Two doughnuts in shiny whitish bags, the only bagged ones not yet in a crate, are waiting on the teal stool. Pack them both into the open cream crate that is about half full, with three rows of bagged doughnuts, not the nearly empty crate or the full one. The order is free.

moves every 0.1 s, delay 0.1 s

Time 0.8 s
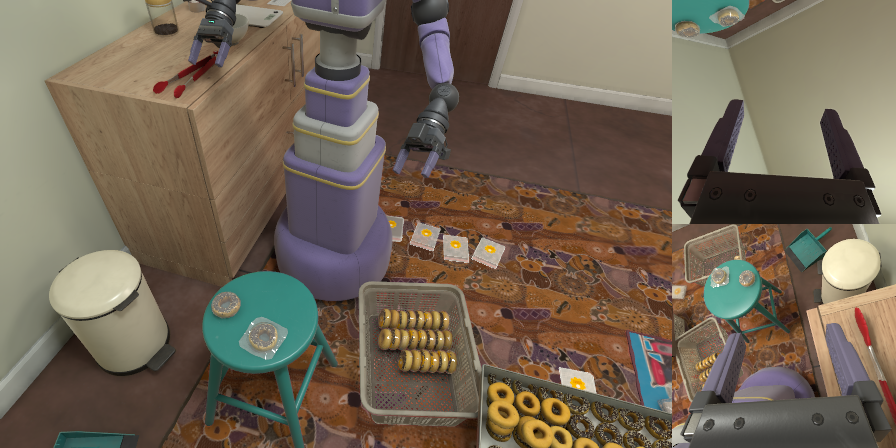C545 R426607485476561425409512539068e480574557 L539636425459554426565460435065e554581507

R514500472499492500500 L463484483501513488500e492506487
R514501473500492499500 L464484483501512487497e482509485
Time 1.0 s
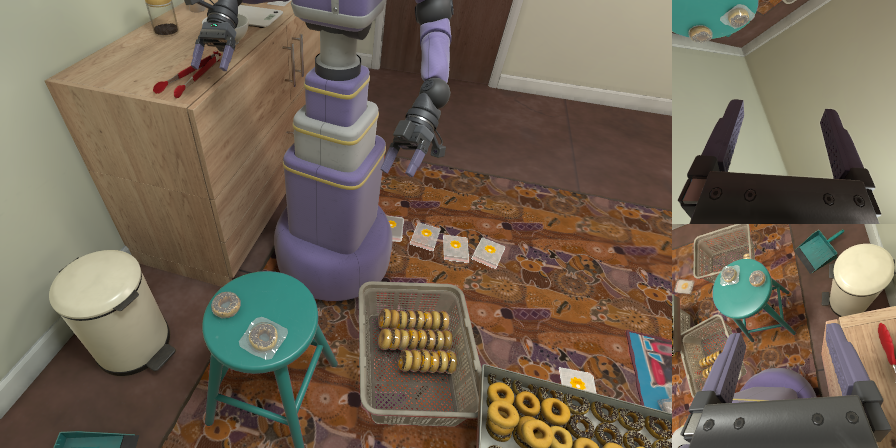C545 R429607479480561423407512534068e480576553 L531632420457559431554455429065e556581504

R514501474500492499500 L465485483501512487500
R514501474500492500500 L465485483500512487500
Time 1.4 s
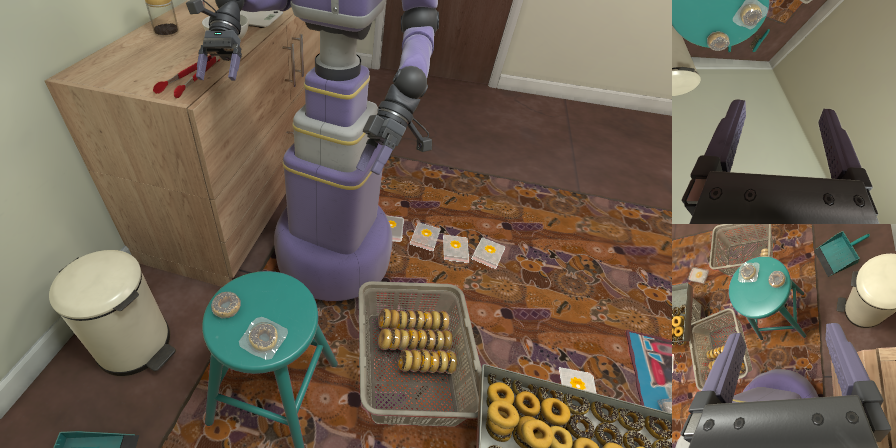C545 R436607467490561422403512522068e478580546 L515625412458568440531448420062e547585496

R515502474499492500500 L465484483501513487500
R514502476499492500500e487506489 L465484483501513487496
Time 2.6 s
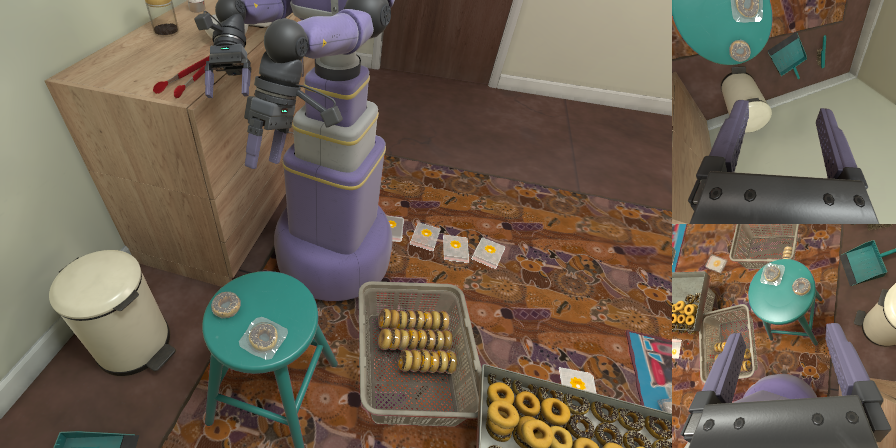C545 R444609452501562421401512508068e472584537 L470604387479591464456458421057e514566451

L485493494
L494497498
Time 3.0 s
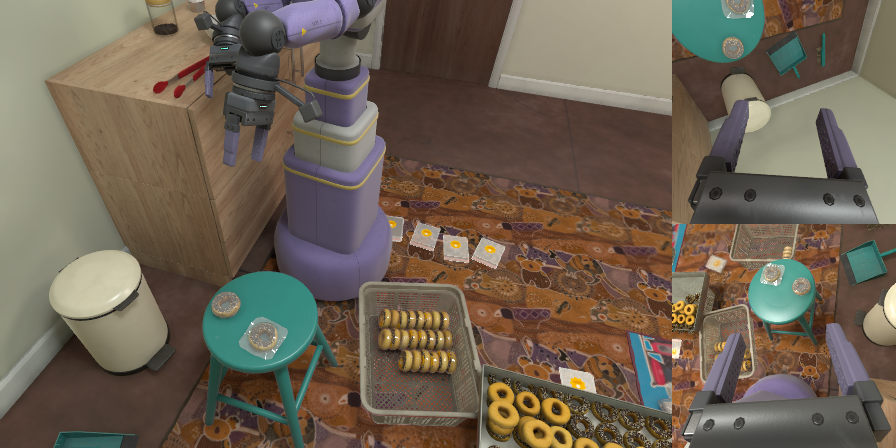C545 R444609452501561421401512508068e472584538 L465601384479591463454458422057e508557447

hold
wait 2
R501501501 L501501502
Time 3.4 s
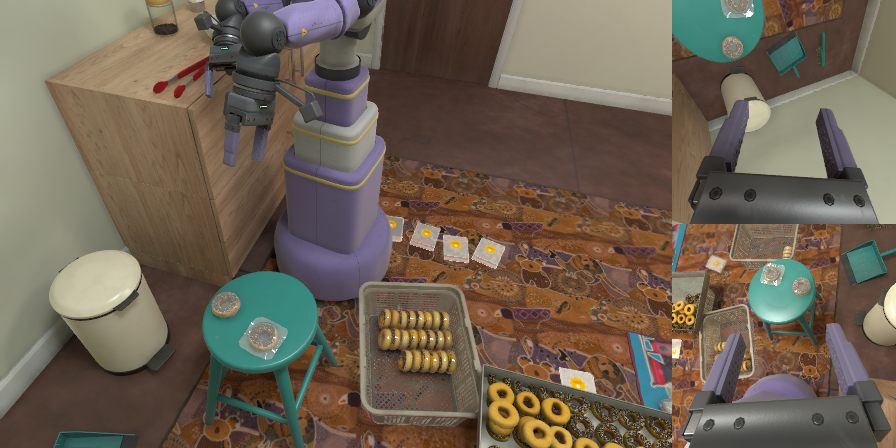C545 R444609452501562421401512508068e472584538 L465601384479591463454458422057e508557447

hold
L501501502
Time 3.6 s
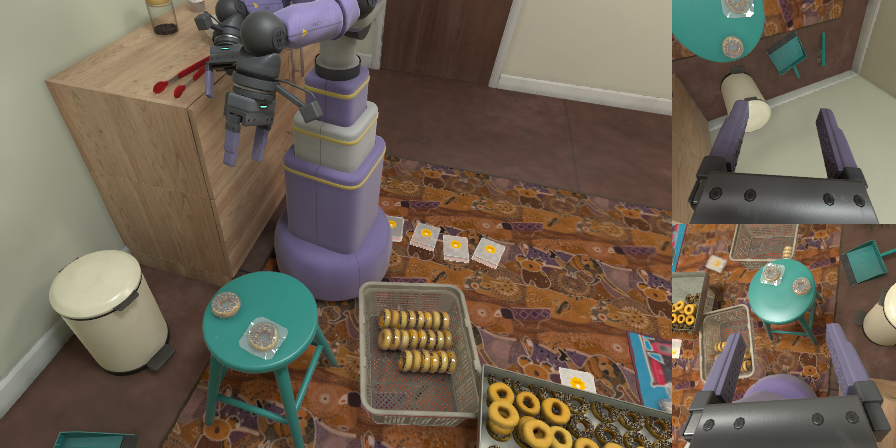C545 R444609452501562421401512508068e472584538 L465601384479591463454458422057e508557447

R500501501
hold
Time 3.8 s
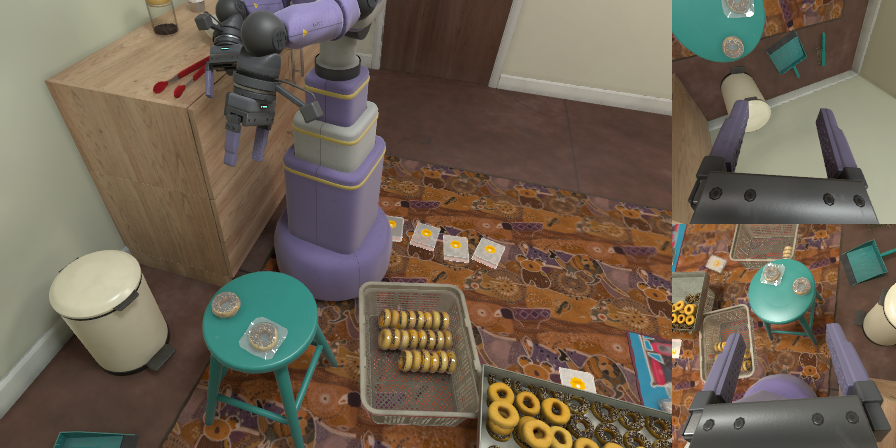C545 R444609452501561421401512508068e472584538 L465601385479591463454458422057e508558447

hold
R501503501 L501503501
R501507501e497506501 L501506501e499505499
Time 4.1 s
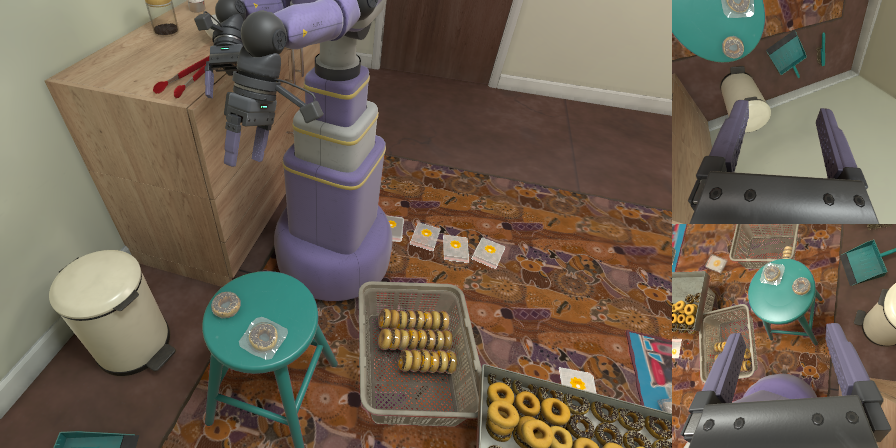C545 R444609452501561421401512508068e472584538 L465601385479591463454458422057e508558447

R500511501e495511502 L500510501e499511499
R500514501e496515501 L500514501e498516499
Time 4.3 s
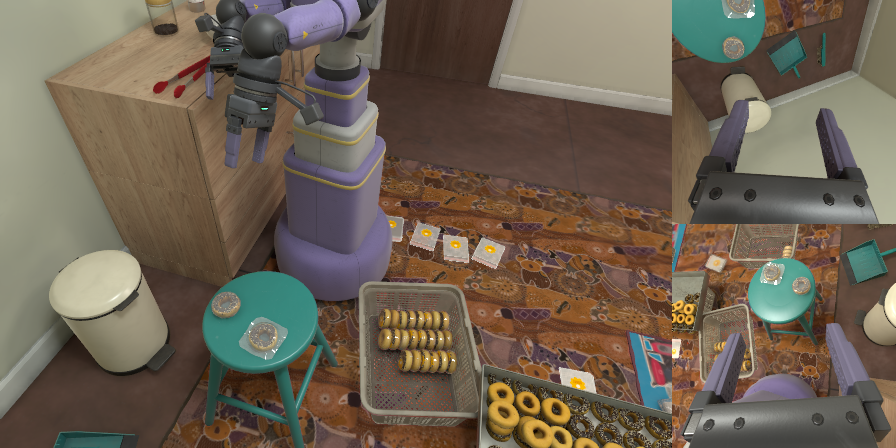C545 R444610452501562421401512508068e472585538 L465603385479591463454458422057e508559447

R501516500e497517501 L501517501e498519500
R501520500e496519501 L501520501e498521500
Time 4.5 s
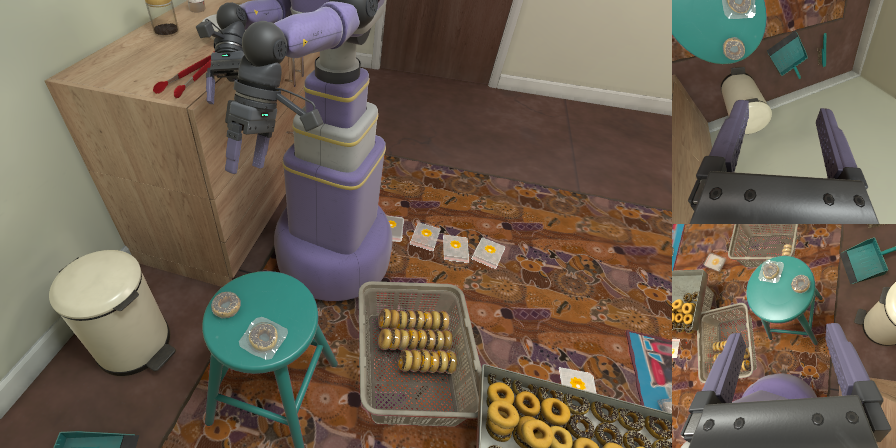C545 R444612452501562421401512508068e471588539 L465605385479591463454458422057e508562447

R500523501e496520501 L501523501500500500500e498522500
R500525501e497520501 L501525501e498522499
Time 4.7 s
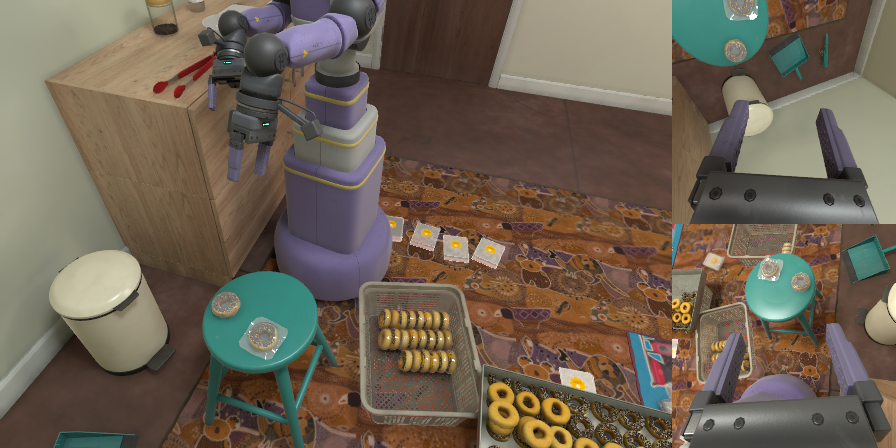C545 R444617452501562421401512508068e470592539 L465610385479591464454458422057e508567448

R500524501e498519500 L500524501500500500500e499522499
R501521501e498519500 L500521501e499522499
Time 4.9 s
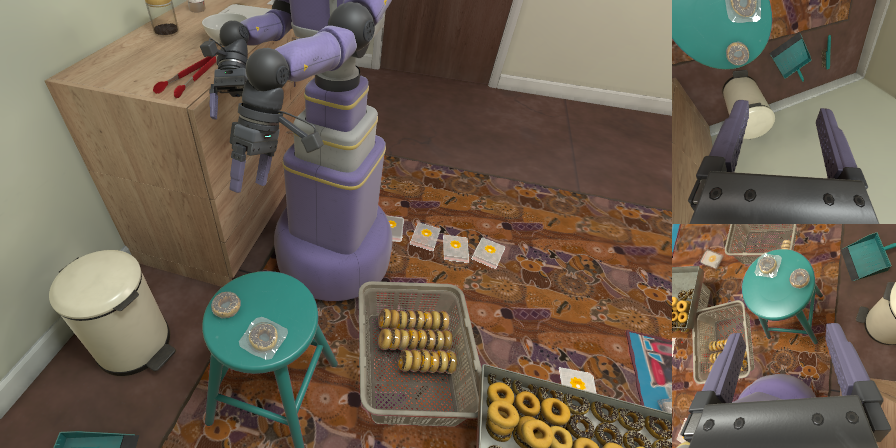C545 R444623452501562421401512508068e469596539 L465616385479591464454458422057e507573448

R501520501500500499500e498519500 L501519501e499523500
R500520501e498519500 L501520501e498523500
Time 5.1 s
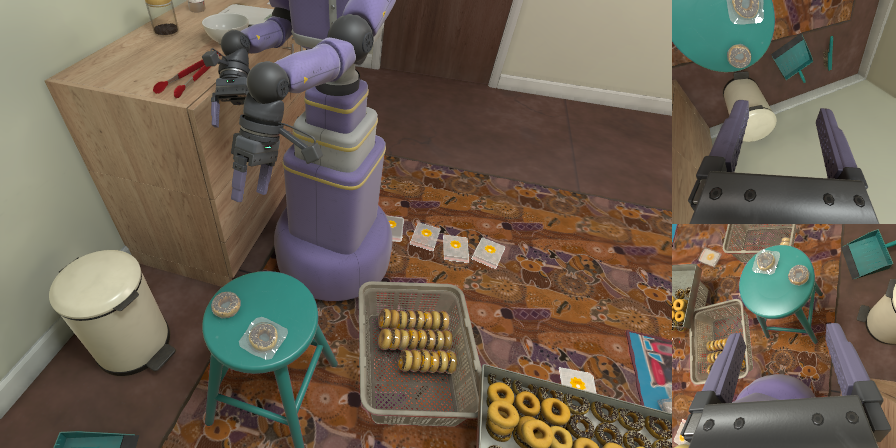C545 R444628452501562421401512508068e469600540 L465620385479591464454458421057e507578448

R500519501500500500500e498519499 L500519501e498522499
R500520501e499519500 L500520501e499522499
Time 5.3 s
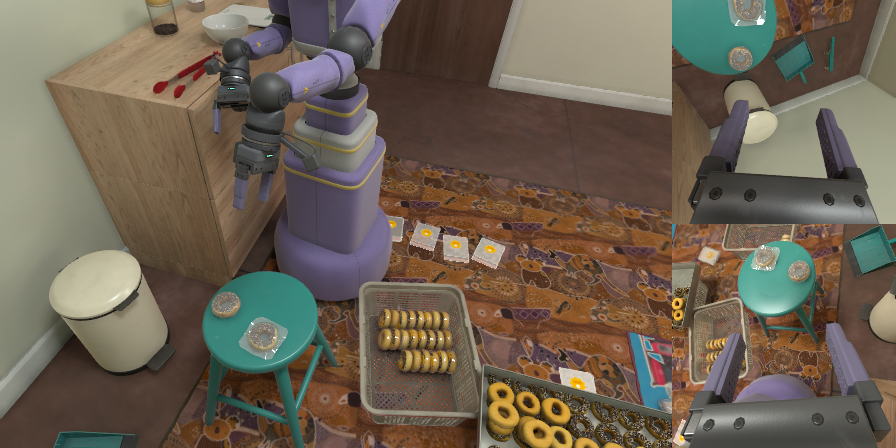C545 R444632452502562421401513508068e469604540 L465625385479591464454458421057e507583448

R501520501e499519500 L501520501e499523499
R501521500e498519500 L501521501e498523499
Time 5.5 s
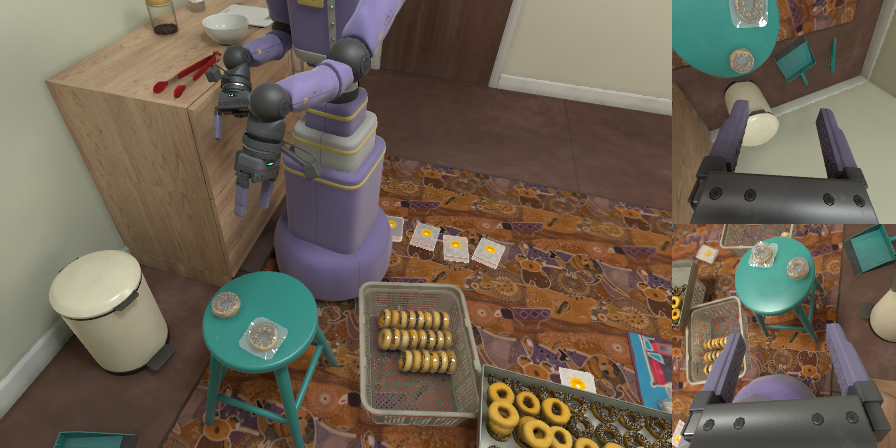C545 R444636452502562421401513508068e468609540 L465629385479591464454458421057e507588448

R501521500e498519499 L500520501e498522499
R500520501e499519499 L500519500500500500500e498522499
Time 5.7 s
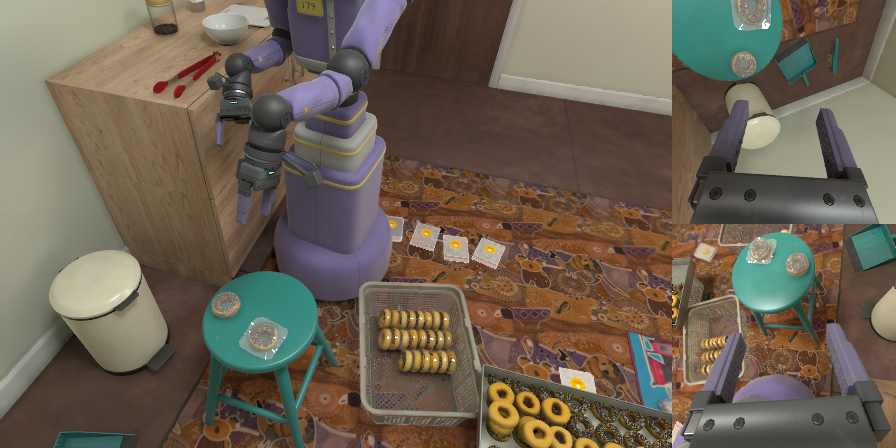C545 R444641452502562421401513508068e468613540 L465634385479591464454458421057e507594448

R500519501e499519499 L501519500e498523499
R500519501e499519499 L501520501e499524499
